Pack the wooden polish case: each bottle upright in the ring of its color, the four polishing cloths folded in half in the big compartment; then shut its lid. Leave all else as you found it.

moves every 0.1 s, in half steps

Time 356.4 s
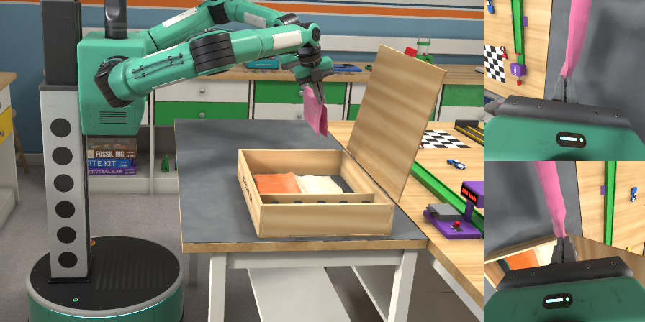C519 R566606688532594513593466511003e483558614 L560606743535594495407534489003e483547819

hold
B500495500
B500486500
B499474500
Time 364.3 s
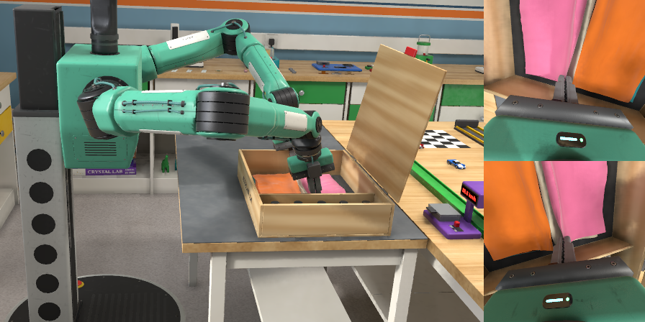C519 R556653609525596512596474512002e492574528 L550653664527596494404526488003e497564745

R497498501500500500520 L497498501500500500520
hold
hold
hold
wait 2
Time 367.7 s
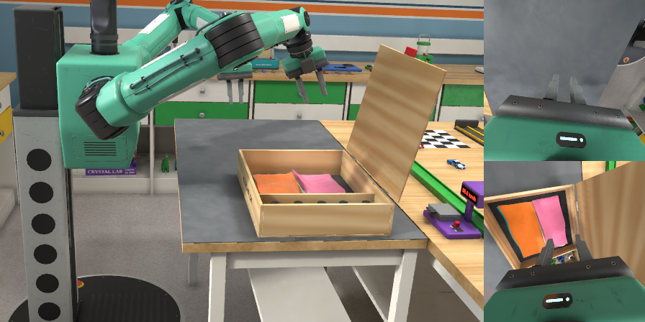C519 R556592647536593507592463512043e497543556 L500616722509600498401508488023e448552800

R514476563499502494500 L449506574502500508500e430538551
R513476565499500494504 L449508574
R513476565499500494500 L449508574501498506500
R513480562 L448508571503498507500
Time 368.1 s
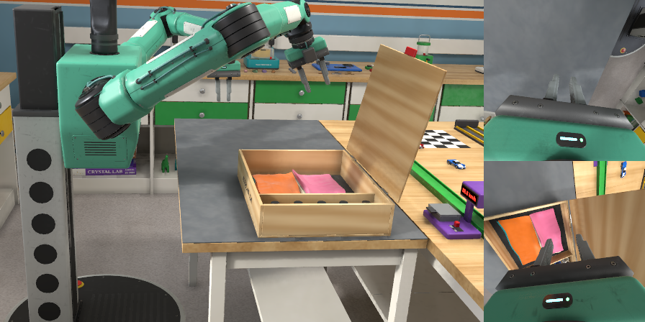C519 R559587661540592506591460511047e500539570 L489618738504600499401504487023e432562811

R511484557500500496500 L456508562503500507500
R509486546500500496503 L464506550501500506500
R507488530 L472504537502500504500
R503492521 L480502525
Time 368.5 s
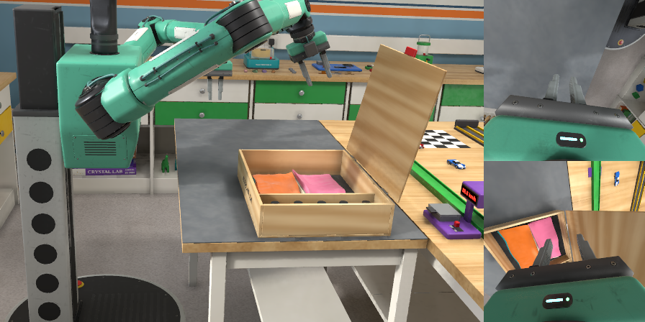C519 R562585670542591505590458511050e502538580 L482620748501600500401501488023e420572816

R501496510 L488500511502500501500
hold
hold
R499498497 L499498497
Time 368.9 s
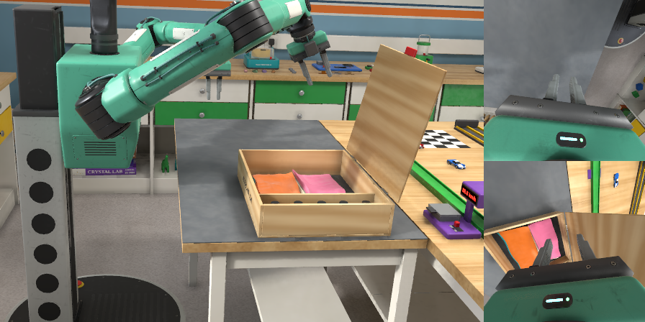C519 R562585671542591506590458511050e502538582 L482620749501600500401501488023e418573817

hold
hold
R498498496 L499498497
R499498494 L500498496
hold
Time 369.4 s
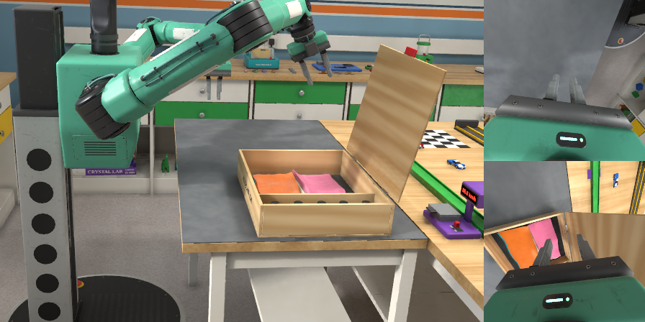C519 R562585671542591506590458511050e502538582 L482620749501600500401501488023e418573817

hold
hold
hold
R498492496e498490506 L498492496e501486498
R498482496e498480506 L498480496e501474498
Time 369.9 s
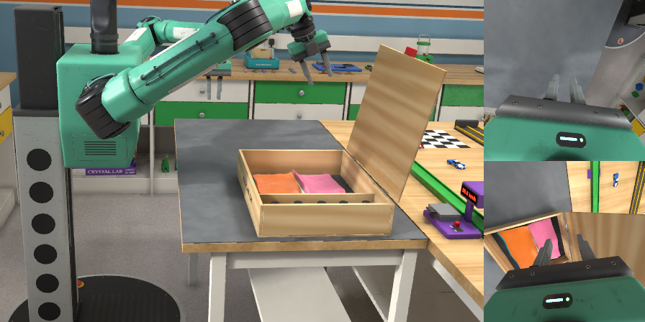C519 R562584671542591506590458511050e502537582 L482619749501600500401501488023e418572816

R497468498e501470506 L499468497e503466499
R497458498e504464505 L498458499e503462499
R498448499e501458506 L498450499e503456499
R499446497e501458506 L497446498e503454499
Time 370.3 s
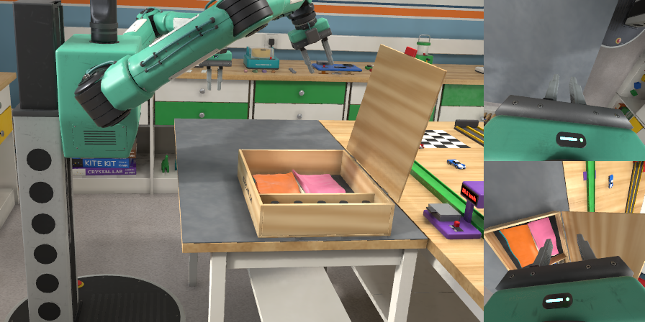C519 R562574671542591506590458511050e502529582 L482610749501600500401501488023e418564816

R498452496e502460504 L498450496e503454499
R498458496e502460504 L499454497e503456499
R498458496e502460504 L499456497e503458499
R498458499e504462505 L498458499e503460499
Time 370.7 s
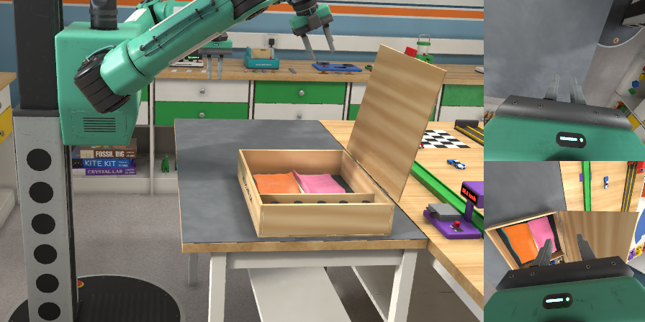C519 R562565671542591506590458511050e502520582 L482600749501600500401501488023e418555816

R497458498e504462505 L497458498e503458499
R497456498e502460504 L497456498e503458499
R498454496e502460504 L499456497e503456499
R499458497e502462504 L499460497e503458499
